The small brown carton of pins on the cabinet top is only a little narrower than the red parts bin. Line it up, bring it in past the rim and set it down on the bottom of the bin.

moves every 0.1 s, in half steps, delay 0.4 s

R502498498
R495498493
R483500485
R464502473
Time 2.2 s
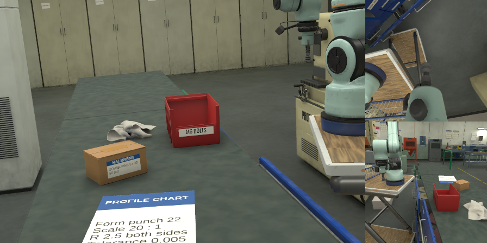C513 R602547644500600500518500598040e603434575

R443504458
R428506445
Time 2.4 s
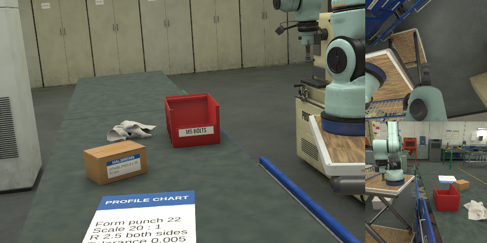C513 R601547644500600500518500598040e603434575

R421506440
R416506439
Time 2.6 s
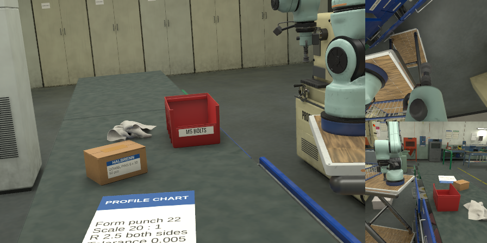C513 R597548641500600500518500598040e603434573

R416506439
R418508439
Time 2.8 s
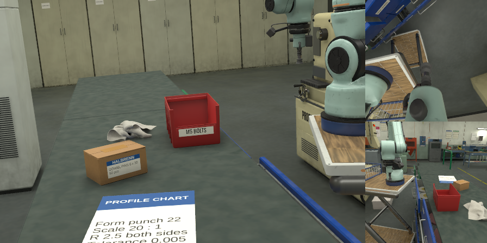C513 R589549635501600500518500598040e602433570

R417508441
R417508441
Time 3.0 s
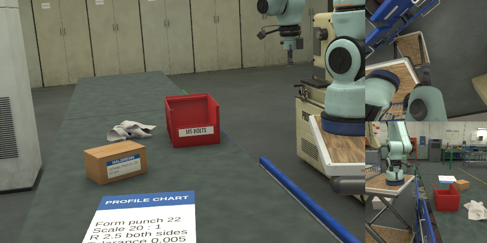C513 R580550629501600500518500598040e602433567

R419508441
R418508439
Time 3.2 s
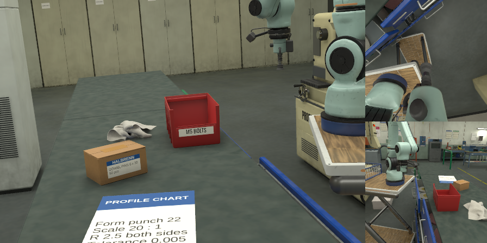C513 R570551622501600500518500598040e601433565

R418510439
R417510441
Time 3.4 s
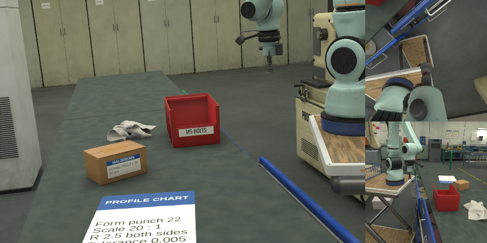C513 R561552616501600500518500598040e599433565

R417510441
R419510441
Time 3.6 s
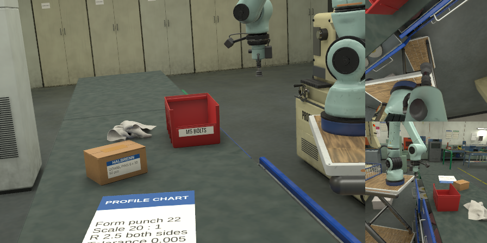C513 R551553609501600500518500598040e596434565

R419510441
R419512441
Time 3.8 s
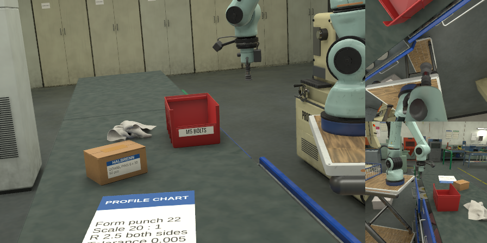C513 R542554602501600500518500598040e592434565

R419512441
R419512441
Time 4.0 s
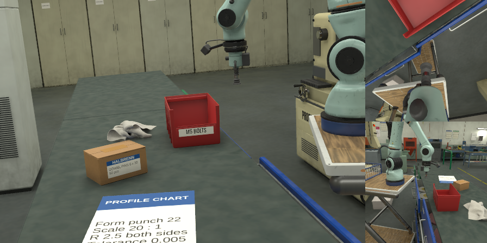C513 R533556595501600500518500598040e587435566

R419512441
R419512441
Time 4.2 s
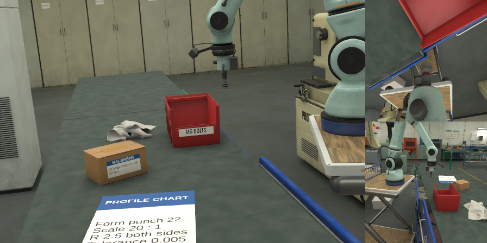C513 R523557589501600500518500598040e581437566

R419512441
R419512441
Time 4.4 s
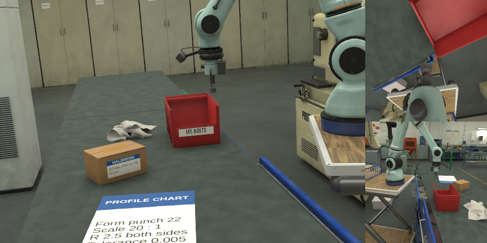C513 R514559582501600500518500598040e574439566

R419514441e440532494
R419514441
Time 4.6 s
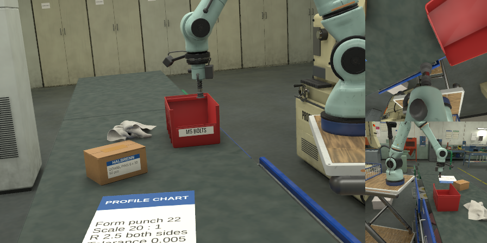C513 R504560576501600500518500598040e568442565

R419516443
R419516441
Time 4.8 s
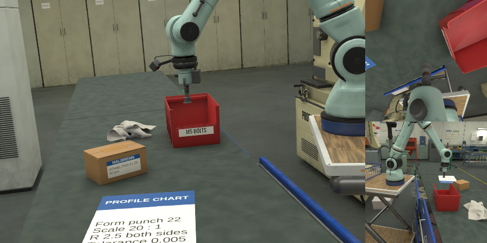C513 R495562569501600500518500598040e561445564

R419516441500500502500
R421518442
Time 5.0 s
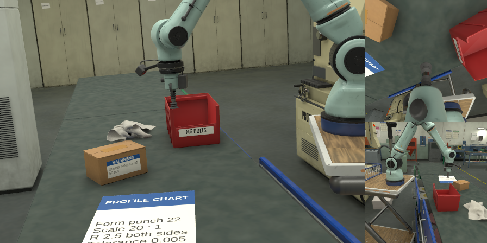C513 R483564561501600500518500598040e554449563

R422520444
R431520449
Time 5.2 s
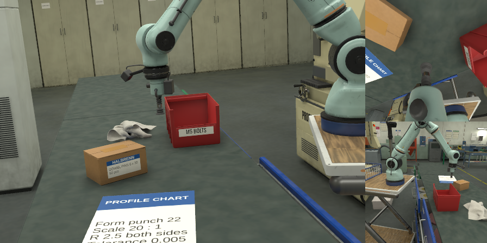C513 R476566556501600500518500598040e547454561

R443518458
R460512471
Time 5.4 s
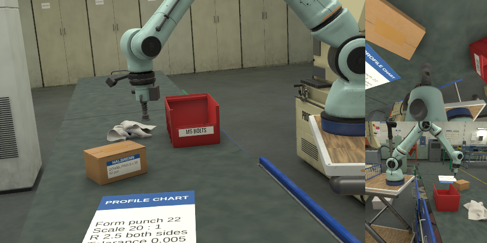C513 R467568549501600500518500598040e540459558

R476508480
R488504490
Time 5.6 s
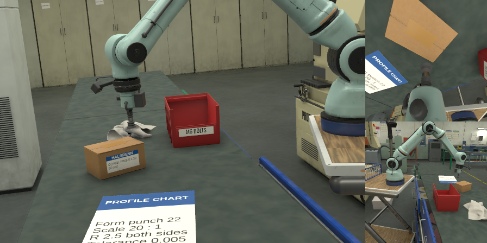C513 R459571543501600500518500598040e534465555

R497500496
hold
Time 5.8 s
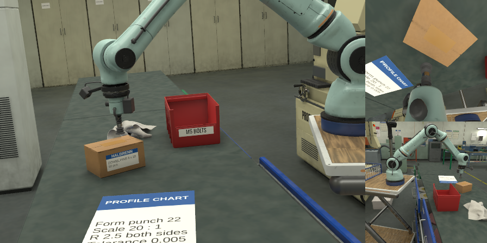C513 R454573540501600500518500598040e530469553

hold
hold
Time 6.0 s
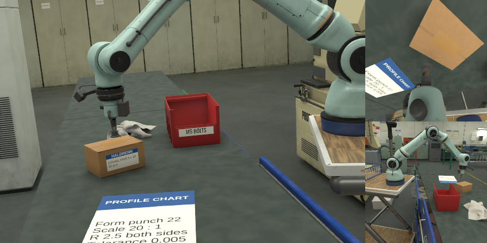C513 R452573539500600500518500598040e529471553

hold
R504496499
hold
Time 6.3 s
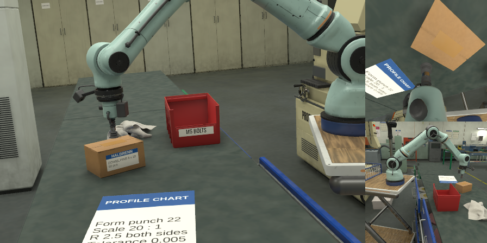C513 R452573538500600500518500598040e529471553

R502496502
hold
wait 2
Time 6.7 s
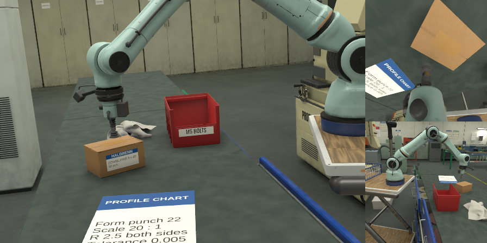C513 R452573538500600500518500598040e529471553

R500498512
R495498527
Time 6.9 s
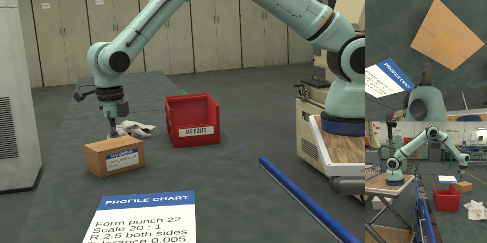C513 R452573539500600500518500598040e529471553

R491502547
R489510559500500500460
R492522551
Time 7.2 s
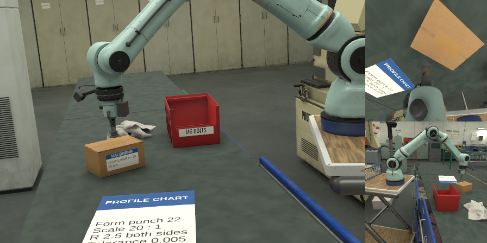C513 R452573540500600500518500598040e529471553

R496532531
R499528515
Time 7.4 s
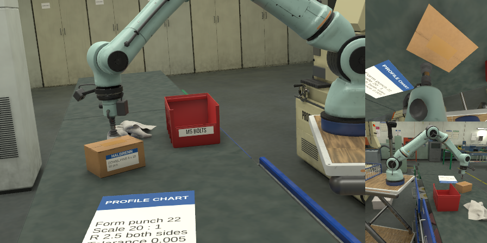C513 R450573545500600500518500598040e529471556

R501520506
R500512502
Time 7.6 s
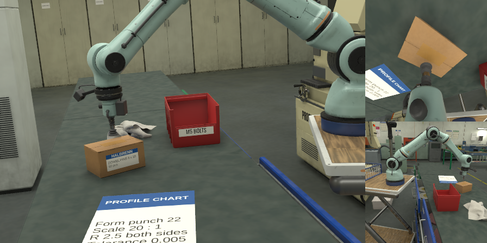C513 R449576551500600500518500598000e527473559

R502510500
hold
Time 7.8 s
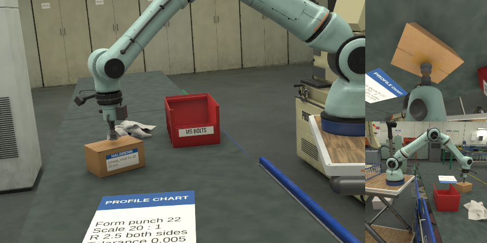C513 R449580552500600500518500598000e526475559

R502506500
hold
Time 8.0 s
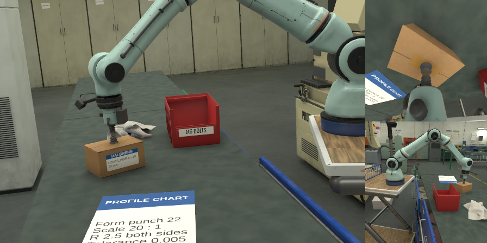C513 R449581553500600500518500598000e525476559

hold
R502498500
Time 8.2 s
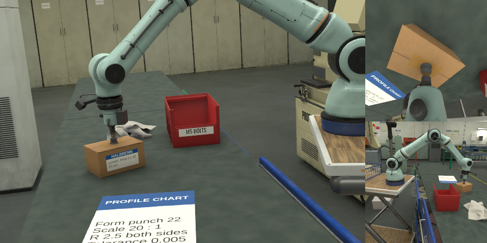C513 R449581553500600500518500598000e525476559

R502488500
R502470502
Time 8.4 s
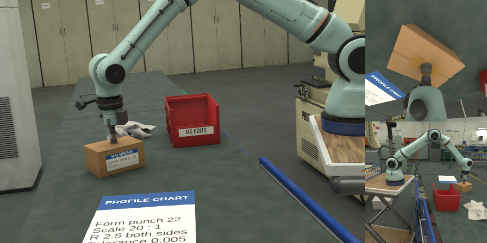C513 R449581553500600500518500598000e525476559

R505450505e519476513
R513426514500496500500
R521412522500488500500
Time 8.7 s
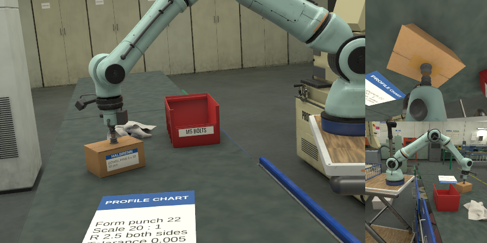C513 R449581553500600500518500598000e525476559

R529410535500478500500
R539418543500472500500
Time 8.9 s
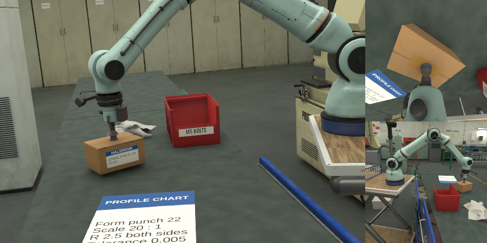C513 R449576553500600500518500598000e527473561

R548430556500470500500
R553440563500468500500
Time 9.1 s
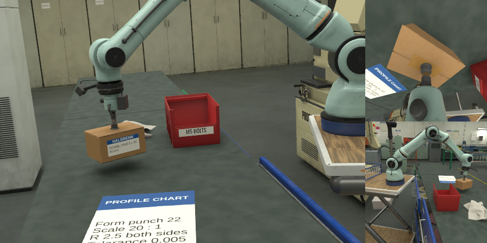C513 R451567556500600500514500599000e532468563

R556450566500468500500
R559458570500468500500
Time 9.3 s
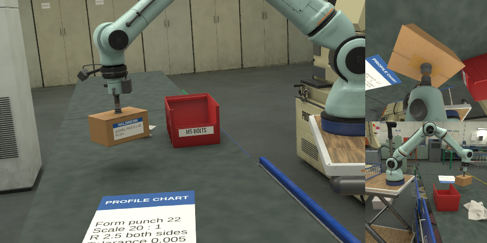C513 R455558561500600500503500600000e538462566

R562468573500468500500
R564476575500468500500
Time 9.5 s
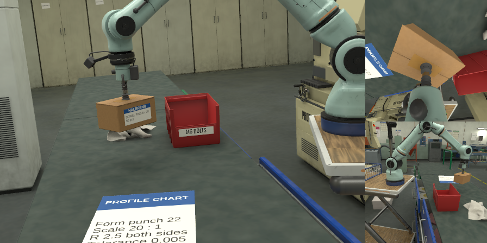C513 R461552568500600500490500600000e544457570

R564482575500468500500
R564486575502470500500
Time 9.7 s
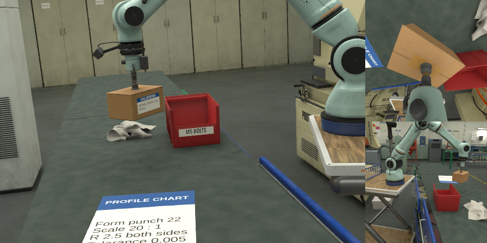C513 R468547576500600500478500597000e551452574

R564490575502470500500
R564494575500468500500
